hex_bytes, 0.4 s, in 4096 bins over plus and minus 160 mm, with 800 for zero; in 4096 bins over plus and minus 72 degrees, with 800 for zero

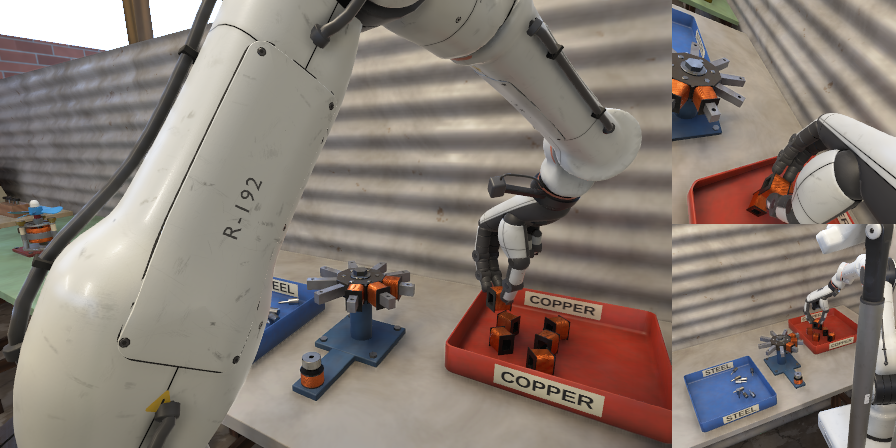R 286 280 619, 0 100 1, -12 -1 99, 25, tips 22 43 177, 34 90 178, 9 90 178, -14 61 79, -31 60 72. Base. Camera 414, -1 24 97, 100 3 0

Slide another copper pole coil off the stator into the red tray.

4E94E68A2808805914EBE800800800800800800800800800800800800800800800800800800
